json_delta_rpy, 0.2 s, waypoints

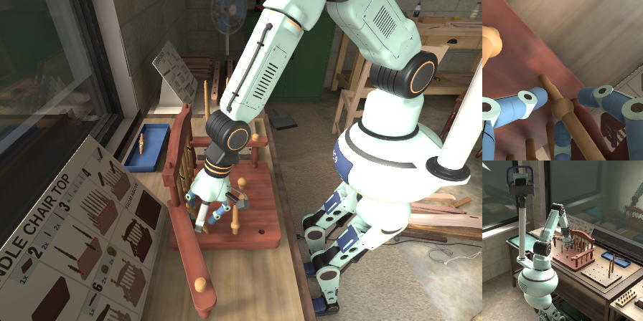R 515 254 100, 27 14 -95, 90 32 30, 35, tips 0 -26 146, 22 13 146, -22 13 147. Base. Camera 439 707 633, -3 -79 -61, -100 3 1

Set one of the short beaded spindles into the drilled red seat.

{"arm": {"position": {"x": -0.1, "y": 0.0, "z": 0.0}, "grip": 0.18, "thumb": {"thumb_x": 0.0, "thumb_y": 3.9, "thumb_z": 0.0}, "index": {"index_x": -4.0, "index_y": -2.0, "index_z": 0.0}, "middle": {"middle_x": 4.9, "middle_y": -3.0, "middle_z": 0.0}}, "base": {"forward": 0.1, "left": 0.0, "turn_left": 0.0}}
